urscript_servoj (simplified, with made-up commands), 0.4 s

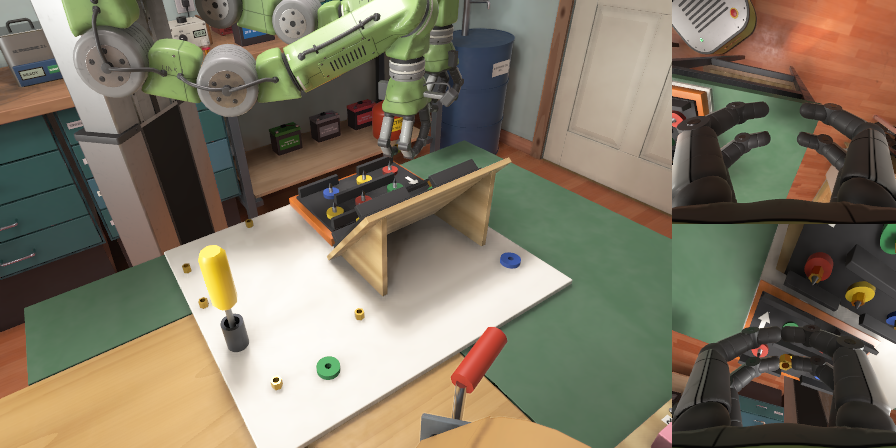R joints -25 -5 64 52 123 144 -109, 489 -11 113, 0 0 -100, -23 -97 0, 0, tips 18 -9 131, 18 4 130, -18 14 130, -18 -12 130. L joints 6 -15 78 43 130 134 4, 507 242 104, 0 0 -100, 51 86 0, 30, tips 18 23 131, 18 -23 131, -18 -22 130, -18 23 131. Torso joints 766. Base. Camera 636 -791 529, -29 76 -59, 95 31 -7
right: servoj([-0.4331, -0.0802, 1.1136, 0.9055, 2.1388, 2.5152, -1.8992])
right: rq_move(255)
right: set_thumb([0.018, -0.009, 0.131])
right: set_index([0.018, 0.004, 0.130])
right: set_middle([-0.018, 0.014, 0.130])
right: set_ring([-0.018, -0.012, 0.130])
left: servoj([0.1050, -0.2590, 1.3682, 0.7418, 2.2715, 2.3460, 0.0617])
left: rq_move(195)
left: set_thumb([0.018, 0.023, 0.131])
left: set_index([0.018, -0.023, 0.131])
left: set_middle([-0.018, -0.022, 0.130])
left: set_ring([-0.018, 0.023, 0.131])
set_torso([0.766])
set_base([0.000, 0.000, 0.0000])

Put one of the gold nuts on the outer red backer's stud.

right: servoj([-0.5671, -0.0453, 0.9538, 0.9705, 2.2338, 2.3927, -1.7148])
right: set_thumb([0.018, -0.007, 0.129])
right: set_index([0.018, 0.002, 0.129])
right: set_middle([-0.018, 0.012, 0.129])
right: set_ring([-0.018, -0.010, 0.129])
left: set_middle([-0.018, -0.023, 0.131])
